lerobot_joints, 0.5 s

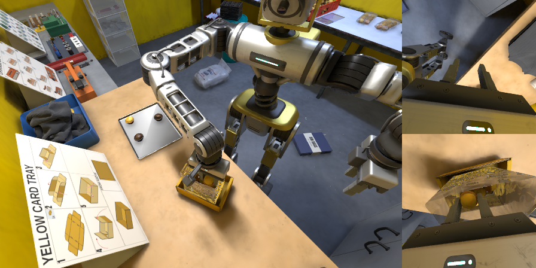R joints 93 9 -101 84 -86 80 63, 446 15 94, 0 0 -100, 18 -98 0, 36. L joints 137 89 -119 132 -77 103 -37, 287 341 212, 0 0 -100, 99 16 0, 44. Torso joints 489. Base. Camera 669 180 689, -47 -40 -79, -60 80 -4
{"right_j1.pos": 92.5, "right_j2.pos": 9.5, "right_j3.pos": -101.0, "right_j4.pos": 83.7, "right_j5.pos": -86.3, "right_j6.pos": 79.8, "right_j7.pos": 63.2, "right_grip.pos": 33, "left_j1.pos": 136.9, "left_j2.pos": 89.4, "left_j3.pos": -118.9, "left_j4.pos": 131.6, "left_j5.pos": -77.4, "left_j6.pos": 103.1, "left_j7.pos": -37.2, "left_grip.pos": 40, "t1.pos": 489.2, "forward.pos": 0.0, "left.pos": 0.0, "turn_left.pos": 0.0}

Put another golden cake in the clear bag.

{"right_j1.pos": 92.5, "right_j2.pos": 9.5, "right_j3.pos": -101.0, "right_j4.pos": 83.6, "right_j5.pos": -86.3, "right_j6.pos": 79.8, "right_j7.pos": 63.1, "right_grip.pos": 47, "left_j1.pos": 136.9, "left_j2.pos": 89.4, "left_j3.pos": -119.0, "left_j4.pos": 131.6, "left_j5.pos": -77.4, "left_j6.pos": 103.1, "left_j7.pos": -37.2, "left_grip.pos": 40, "t1.pos": 489.2, "forward.pos": 0.0, "left.pos": 0.0, "turn_left.pos": 0.0}
